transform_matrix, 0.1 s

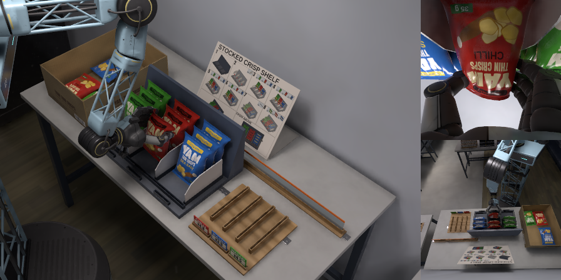R 589 109 141, 77 51 -37, -52 85 9, 76, tips 0 -51 176, 30 49 178, 0 49 178, -30 49 178. Base. Camera 553 -1256 1472, 11 69 -72, 99 -16 0
matrix: -0.358 -0.522 0.775 0.589 -0.126 0.849 0.513 0.109 -0.925 0.086 -0.369 0.141; gripper: 0.076; thumb: 0.000 -0.051 0.176; index: 0.030 0.049 0.178; middle: 0.000 0.049 0.178; ring: -0.030 0.049 0.178
base: 0.000 0.000 0.000

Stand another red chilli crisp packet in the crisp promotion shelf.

matrix: -0.358 -0.522 0.775 0.593 -0.126 0.849 0.513 0.112 -0.925 0.086 -0.369 0.136; gripper: 0.074; thumb: 0.000 -0.049 0.177; index: 0.030 0.047 0.178; middle: 0.000 0.047 0.178
